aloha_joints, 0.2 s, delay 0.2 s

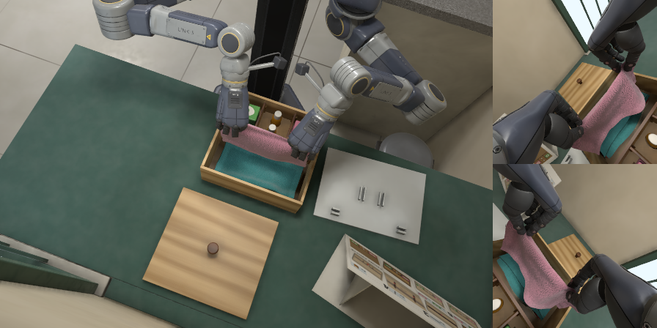R joints 18 103 -77 101 72 -85 65, 460 31 220, 0 0 -100, 95 33 0, 1, tips 15 31 124, 20 47 124, 6 47 125, -13 47 122, -28 49 109. L joints 55 83 -56 112 75 -93 29, 461 188 223, 0 0 -100, -94 35 0, 0, tips 15 -32 124, 20 -46 124, 4 -46 125, -13 -47 122, -28 -49 110. Torso joints 504. Base. Camera 896 140 1130, -36 -6 -93, -32 94 7
[0.953, 1.443, -0.981, 1.958, 1.306, -1.615, 0.513, 0.00, 0.015, -0.032, 0.124, 0.020, -0.046, 0.124, 0.004, -0.046, 0.125, -0.013, -0.047, 0.122, -0.028, -0.049, 0.110, 0.308, 1.805, -1.335, 1.758, 1.253, -1.484, 1.142, 0.02, 0.015, 0.031, 0.124, 0.020, 0.047, 0.124, 0.006, 0.047, 0.125, -0.013, 0.047, 0.122, -0.028, 0.049, 0.109, 0.504, 0.000, 0.000, 0.000]

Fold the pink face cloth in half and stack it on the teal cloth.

[0.973, 1.405, -1.008, 1.981, 1.276, -1.601, 0.501, 0.00, 0.018, -0.056, 0.115, 0.019, -0.033, 0.118, 0.005, -0.040, 0.121, -0.013, -0.046, 0.122, -0.028, -0.050, 0.110, 0.293, 1.780, -1.363, 1.767, 1.226, -1.476, 1.163, 0.00, 0.018, 0.055, 0.115, 0.019, 0.033, 0.118, 0.005, 0.040, 0.121, -0.013, 0.048, 0.122, -0.028, 0.049, 0.109, 0.504, 0.000, 0.000, 0.000]
